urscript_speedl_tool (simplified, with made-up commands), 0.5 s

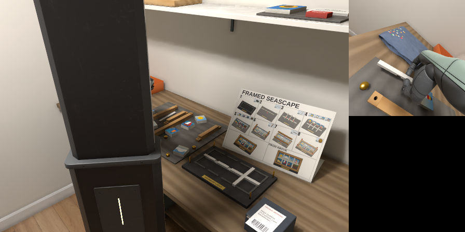R -265 744 1416, 0 100 1, -71 0 70, 2, tips 22 40 128, 25 68 130, 8 53 77, -13 50 69. Base. Camera 782, -1 47 88, 100 3 0

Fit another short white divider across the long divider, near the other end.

speedl(in_tool([-0.005, -0.143, -0.074, 0.00, 0.01, 0.02]), a=5)
rq_move(255)
set_thumb([0.000, 0.000, 0.000])
set_index([0.000, 0.000, 0.000])
set_middle([0.000, 0.000, 0.000])
set_ring([0.000, 0.004, -0.001])
set_base([0.000, 0.000, 0.000])
